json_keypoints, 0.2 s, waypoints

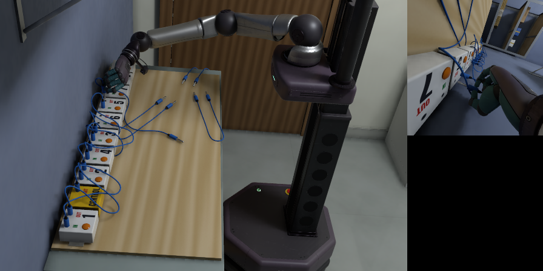R 763 95 115, 83 38 -41, -42 91 0, 2, tips 18 36 106, 19 60 107, 6 45 63, -10 43 56, -22 41 51. Base. Camera 455 1613 1111, -4 -79 -61, -100 -1 7
{"arm": {"points": [663.1, 49.9, 164.2, 767.1, 85.5, 114.8, 758.1, 105.3, 114.7], "thumb": [18.2, 35.5, 106.3], "index": [18.7, 59.6, 107.0], "middle": [6.3, 44.9, 62.9], "ring": [-10.1, 43.4, 55.7], "little": [-21.9, 41.4, 51.0]}, "base": [0.0, 0.0, 0.000]}

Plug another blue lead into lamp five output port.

{"arm": {"points": [660.7, 50.4, 155.4, 766.6, 87.8, 112.2, 758.3, 106.0, 112.2], "thumb": [18.4, 42.4, 102.4], "index": [19.6, 53.8, 104.2], "middle": [6.3, 44.7, 63.0], "ring": [-10.4, 42.8, 55.8], "little": [-21.3, 41.0, 51.4]}, "base": [0.0, 0.1, 0.000]}
